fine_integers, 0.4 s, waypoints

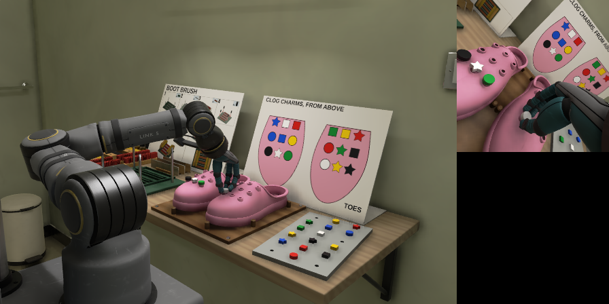R 481 155 81, 0 0 -100, 100 0 0, 12, tips 12 25 105, 21 49 106, 6 50 105. Base. Camera -238 -530 420, 71 67 -24, 69 -72 3
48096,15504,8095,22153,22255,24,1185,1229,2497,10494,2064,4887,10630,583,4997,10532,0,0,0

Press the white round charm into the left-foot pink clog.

48115,15515,8104,22161,22266,11,1899,1213,2073,10526,2074,5426,10620,582,5461,10525,29,-43,-1
